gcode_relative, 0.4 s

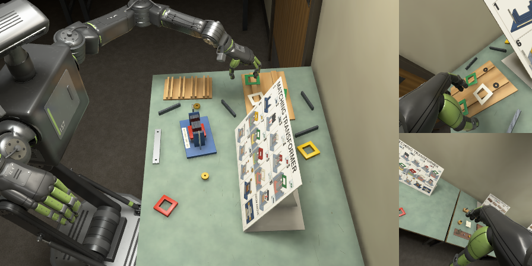R 287 -399 500, 0 0 -100, 100 0 0, 96, tips 15 -12 123, 21 106 124, 4 106 125, -13 107 122, -28 104 102. L 588 421 138, 2 1 -100, -97 -24 -2, 70, tips 15 -4 125, 24 -90 126, 7 -89 126, -10 -40 66, -22 -39 59. Base. Camera 717 -768 1234, -17 62 -77, 98 19 -6

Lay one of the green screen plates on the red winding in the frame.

T1 G91 G1 X-0.2 Y0.6 Z0.2
T2 G91 G1 X13.8 Y76.9 Z-43.2 A0.2 B0.0 C-2.2 S70.3
